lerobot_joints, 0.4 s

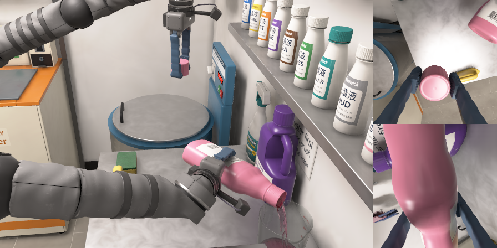R joints 101 28 -130 62 16 43 -17, 767 -77 1050, 41 85 -34, -29 -24 -93, 58. L joints 112 10 -90 36 -134 141 131, 667 149 1224, 0 0 -100, -39 -92 0, 48. Camera 621 -795 1593, 6 86 -50, 100 -6 1
{"right_j1.pos": 101.4, "right_j2.pos": 27.7, "right_j3.pos": -130.5, "right_j4.pos": 62.0, "right_j5.pos": 15.5, "right_j6.pos": 43.0, "right_j7.pos": -16.8, "right_grip.pos": 47, "left_j1.pos": 112.4, "left_j2.pos": 9.5, "left_j3.pos": -90.2, "left_j4.pos": 36.3, "left_j5.pos": -134.4, "left_j6.pos": 141.5, "left_j7.pos": 130.6, "left_grip.pos": 39}

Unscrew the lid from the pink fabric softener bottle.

{"right_j1.pos": 101.5, "right_j2.pos": 27.8, "right_j3.pos": -130.4, "right_j4.pos": 62.2, "right_j5.pos": 15.6, "right_j6.pos": 42.8, "right_j7.pos": -16.9, "right_grip.pos": 39, "left_j1.pos": 112.4, "left_j2.pos": 9.6, "left_j3.pos": -90.2, "left_j4.pos": 36.4, "left_j5.pos": -134.4, "left_j6.pos": 141.5, "left_j7.pos": 130.7, "left_grip.pos": 31}
